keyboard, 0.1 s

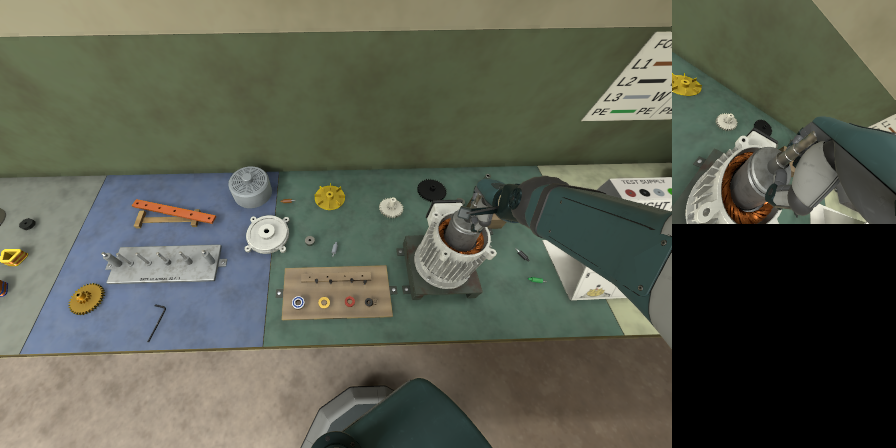R 299 549 360, 0 100 -1, 23 1 97, 9, tips 18 30 105, 18 64 106, 6 43 73. Base. Head 58 58. Camera 1609, 0 85 53, 100 0 0

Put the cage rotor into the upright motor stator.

> a1 x1 index 0 2 1
